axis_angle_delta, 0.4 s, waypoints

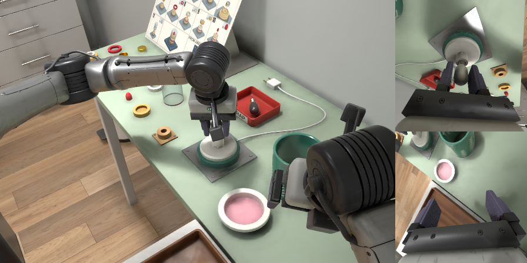R 470 -93 205, 23 42 -88, 70 -70 -16, 94. L 538 237 89, 12 10 -99, -74 67 -2, 33. Base. Camera 184 -305 635, 37 66 -65, 83 -55 -9

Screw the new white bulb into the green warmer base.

right position: 0.0 0.0 0.0
left position: 0.0 0.0 0.1; rotation: -0.20 0.12 0.97 34.2
